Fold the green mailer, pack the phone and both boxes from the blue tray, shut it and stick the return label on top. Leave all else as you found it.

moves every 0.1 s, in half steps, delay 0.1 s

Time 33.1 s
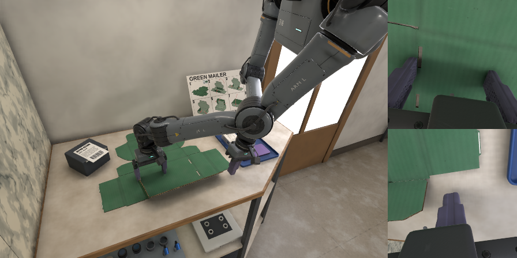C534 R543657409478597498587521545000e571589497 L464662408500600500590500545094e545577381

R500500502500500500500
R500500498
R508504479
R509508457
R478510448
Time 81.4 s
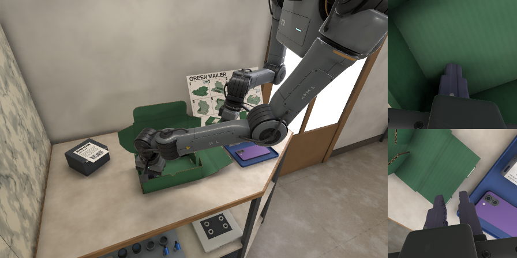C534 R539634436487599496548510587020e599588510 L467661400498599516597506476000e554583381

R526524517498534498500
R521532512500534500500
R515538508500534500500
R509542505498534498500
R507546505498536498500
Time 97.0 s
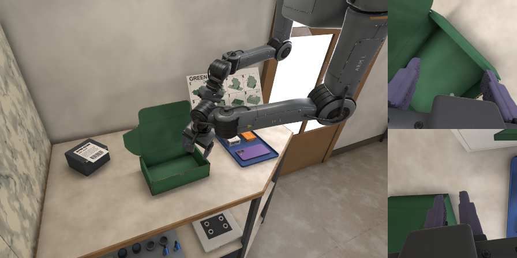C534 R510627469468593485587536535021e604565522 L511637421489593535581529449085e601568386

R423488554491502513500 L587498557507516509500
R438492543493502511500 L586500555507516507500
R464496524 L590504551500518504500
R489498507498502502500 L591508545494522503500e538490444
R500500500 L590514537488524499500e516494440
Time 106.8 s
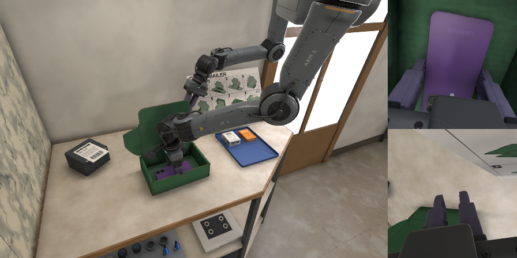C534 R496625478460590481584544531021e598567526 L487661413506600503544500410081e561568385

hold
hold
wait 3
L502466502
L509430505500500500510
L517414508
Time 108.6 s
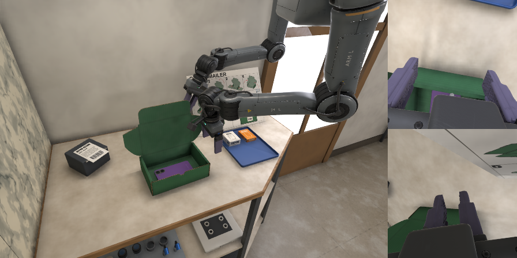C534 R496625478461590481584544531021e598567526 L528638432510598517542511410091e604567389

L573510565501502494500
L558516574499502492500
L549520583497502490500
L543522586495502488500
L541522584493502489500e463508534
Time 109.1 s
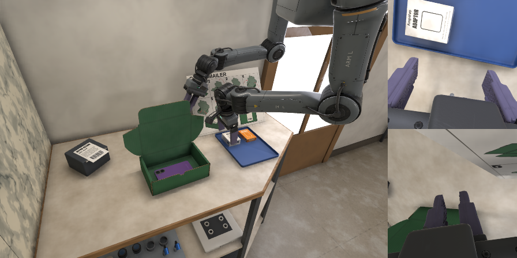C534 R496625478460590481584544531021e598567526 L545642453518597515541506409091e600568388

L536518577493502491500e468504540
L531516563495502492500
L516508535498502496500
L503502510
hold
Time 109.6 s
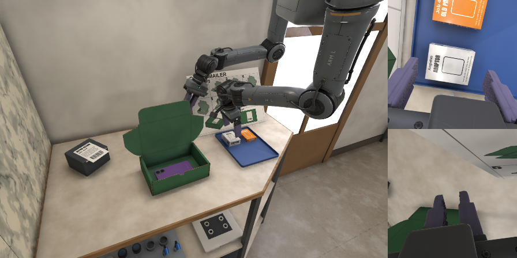C534 R496625479460590481584544531021e598567526 L551646467524597510539500408091e594568395

hold
L500522504
L500544504
L500548502
L500544500
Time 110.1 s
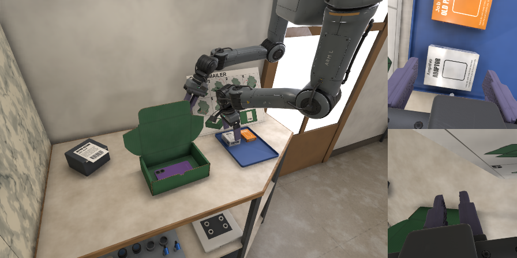C534 R496625479460590481584544531021e598567526 L551653467524597510539500408091e592568396

L500534500
L500524500500500500496
L500514500
L500508500
hold
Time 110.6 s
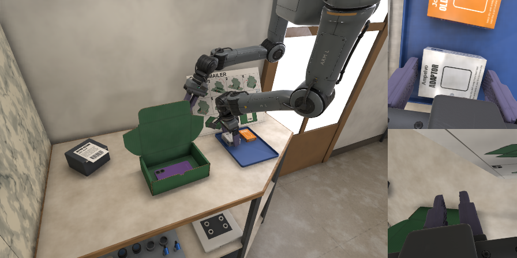C534 R496625478460590481584544531021e598567526 L551659467524597510539500408091e589569397

hold
L500500500500500500496
hold
L500500500500500500496
hold
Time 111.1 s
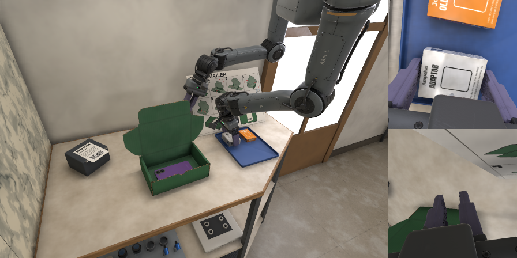C534 R496625478460590481584544531021e598567526 L551659467524597510539500408079e589569397

L500498500500500500496
hold
L500500500500500500496
hold
L500500500500500500496
L500494500
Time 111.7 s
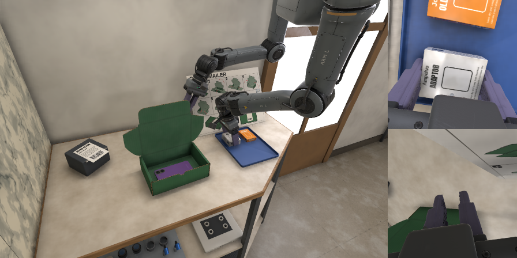C534 R496625478460590481584544531021e598567526 L551659467524597510539500408074e589569397

L500470500
L498444496
L494426479
L485424457
L474446430
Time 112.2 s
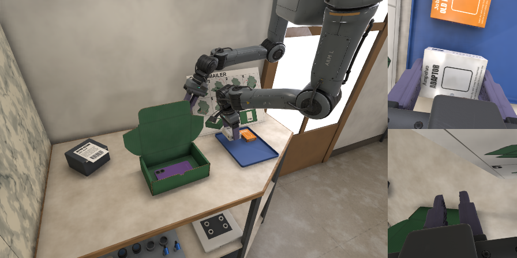C534 R496625479460590481584544531021e598567526 L550646464523597510539500408074e596568393

L464470411500498500500
L459482402
L456484404
L440488414498498500500
L426492426
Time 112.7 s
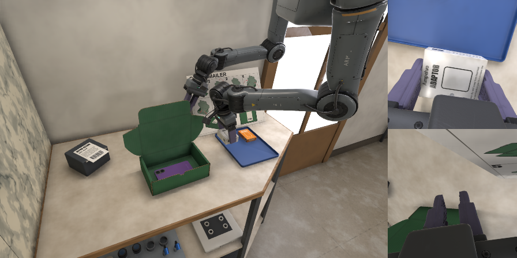C534 R496625478460590481584544531021e598567526 L539638440523597511540500409074e603567392

L411498441500498500500
L404502452
L401502456
L399502457498498500500
L401502456
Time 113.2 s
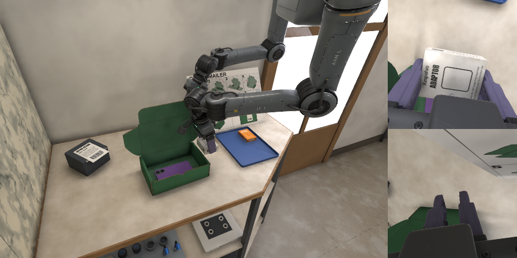C534 R496625479460590481584544531021e598567526 L514638424524597511542500409074e584569398

L403502458
L403504458500498502500
L403504456
L411502459500498500500
L426500468
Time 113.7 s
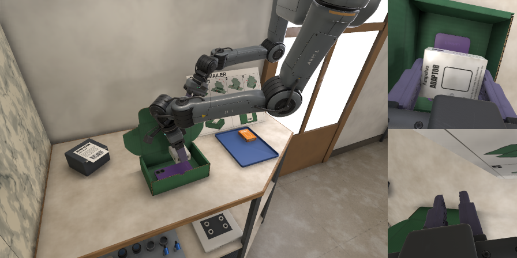C534 R496625478460590481584544531021e598567526 L487639413524596512543500410074e558567395

L458500482
hold
hold
hold
L498520498
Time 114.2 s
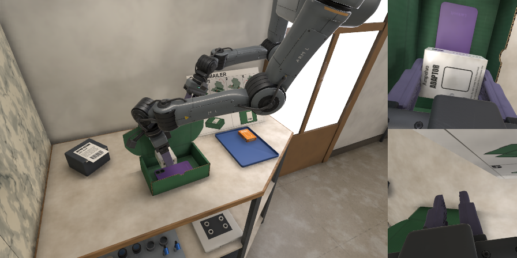C534 R496625479460590481584544531021e598567526 L480640409524596512544500410074e553565394

L498542498e493498493
L500554498e487498491
L500556500e481494488
L500548498
L498538500
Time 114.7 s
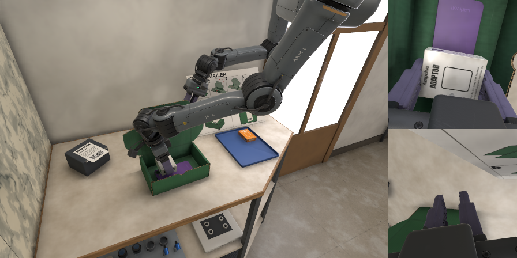C534 R496625478460590481584544531021e598567526 L479652409524596512544500410074e548564391

L500528500
L500518500500500502511
L500510500
hold
hold
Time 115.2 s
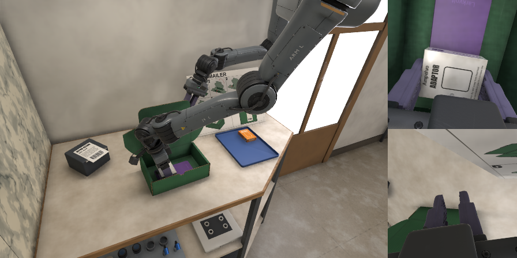C534 R496625478460590481584544531021e598567526 L479657409523597512544500410074e545563390

hold
hold
hold
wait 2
L504464504
L509434505
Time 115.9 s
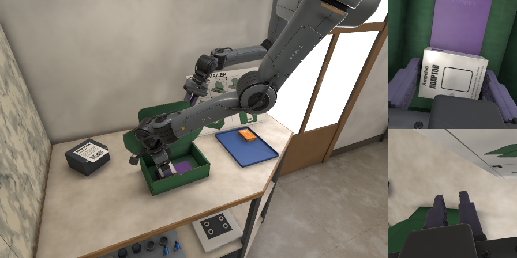C534 R496625478460590481584544531021e598567526 L479657409523597512544500410085e548564391

L506452503
L502484500e497500492
Le482494484
Le480494484
Le478494484
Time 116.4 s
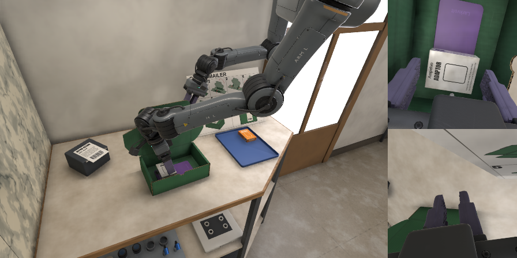C534 R496625478460590481584544531021e598567526 L480648410523597511544500410085e549564389

Le476492482
Le474490481
Le472488481
Le472486479
Le470484479
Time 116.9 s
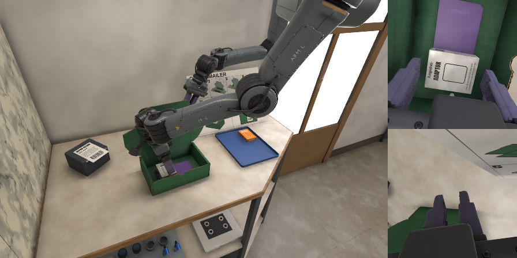C534 R496625478460590481584544531021e598567526 L480648410523597511544500410085e542561384

Le467484477
Le467482477
Le468480479
Le468478481
Le468478483
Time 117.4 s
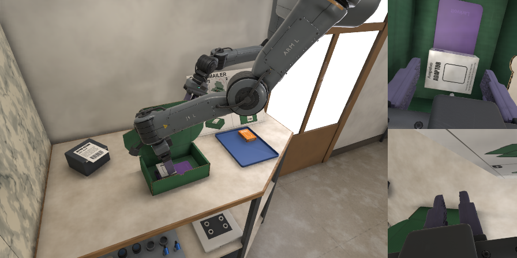C534 R496625478460590481584544531021e598567526 L480648410523597511544500410085e534556378

Le470480483
Le472480485
L500500500e473478489
Le475478491
Le475480491
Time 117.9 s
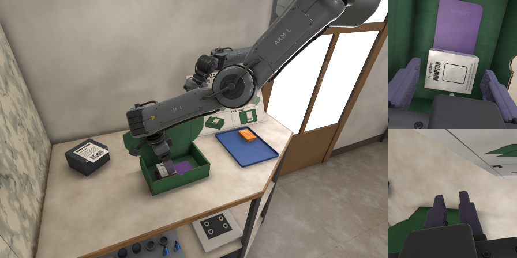C534 R496625478460590481584544531021e598567526 L480648410523597511544500410085e526551374

Le477480490
Le477480492
Le479480494
Le479480494
L500496502500500500509e481480492
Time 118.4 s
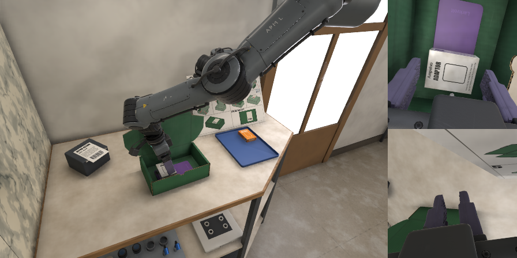C534 R496625478460590481584544531021e598567526 L480648410523597512544500410085e520545371

L515472508e496488464
L536442516502500500500e513498436
L561446524504500502500e525502431
L580472534504502502500e530504440
L595490542506502501500e534514456
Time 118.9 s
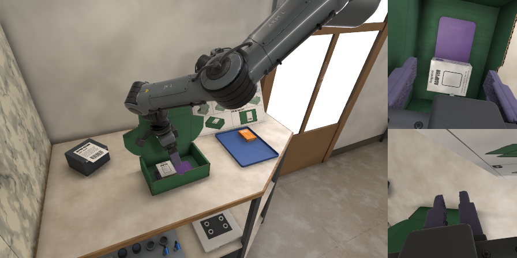C534 R496625478460590480584544531021e598567526 L490639414522597513544502410094e524544357

L595496546508502501500e536518464
L595498542506502503500e535516472
L593498542506502503500
L593498542506502501500
L593500542506502501500
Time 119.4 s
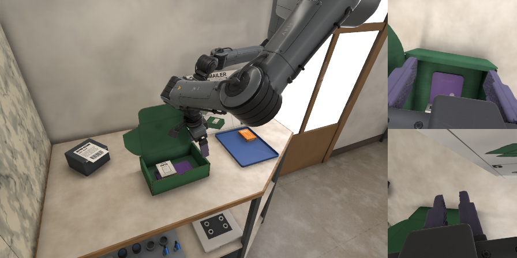C534 R496625478460590481584544531021e598567526 L516638426519596518542509410094e534549350

L591500547506502503500
L590502551
L583506560
L574512569498502498500
L570514573496502496500
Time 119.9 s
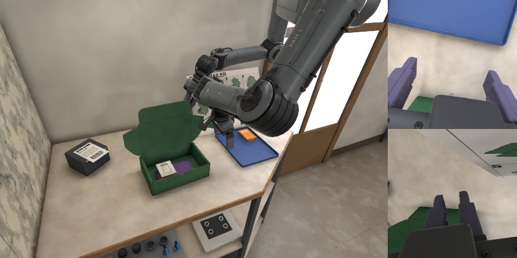C534 R496625478460590481584544531021e598567526 L541638441518596521541512409094e542557356

L568516573494502497500
L566516575494502497500
L566516575494500497500
L566514575494500497500
L566514575494502497500
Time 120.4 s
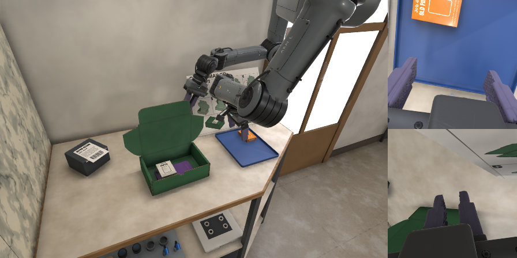C534 R496625479460590481584544531021e598567526 L560643461522596515540505408094e547564379

L562514570494502499500
L553512561496500498500
L534508537498500498500
L513502513
L500500500
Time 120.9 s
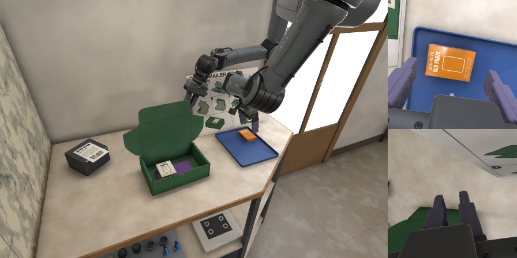C534 R496625479460590481584544531021e598567526 L573646477524597510539500408094e552565395

hold
hold
L500516500
L500538500
L500546500
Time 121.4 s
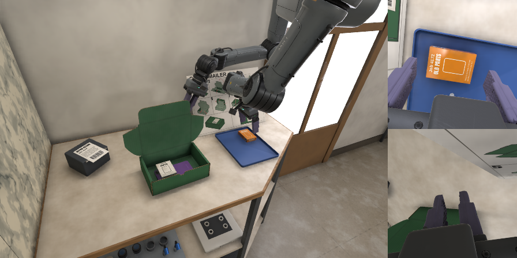C534 R496625478460590481584544531021e598567526 L573649476524597510539500408094e552565395

L498546500
L498538500
L500526500500500500496
L500516500
L500508500
